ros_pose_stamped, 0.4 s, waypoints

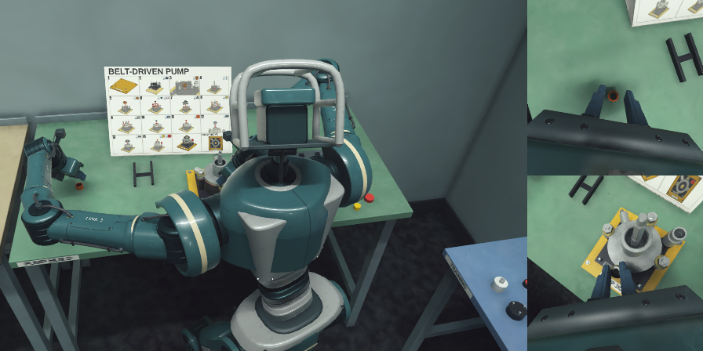R 341 -41 109, 49 22 -85, 42 -91 1, 16. L 622 326 56, 33 -38 -86, -76 -65 0, 34. Base. Camera -550 465 1082, 59 -44 -68, -54 -84 7
right_pose: {position: {x: 0.3415, y: -0.0411, z: 0.1091}, orientation: {x: -0.938, y: -0.209, z: -0.272, w: 0.057}}
right_gripper: {position: 0.0161}
left_pose: {position: {x: 0.6225, y: 0.3260, z: 0.0560}, orientation: {x: 0.876, y: -0.406, z: 0.237, w: 0.109}}
left_gripper: {position: 0.0343}
base: {forward: 0.0000, left: 0.0000, turn_left: 0.000}

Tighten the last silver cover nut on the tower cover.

right_pose: {position: {x: 0.3412, y: -0.0417, z: 0.1071}, orientation: {x: -0.942, y: -0.210, z: -0.255, w: 0.053}}
right_gripper: {position: 0.0269}
left_pose: {position: {x: 0.6230, y: 0.3262, z: 0.0554}, orientation: {x: 0.876, y: -0.406, z: 0.237, w: 0.109}}
base: {forward: -0.0006, left: -0.0002, turn_left: 0.000}
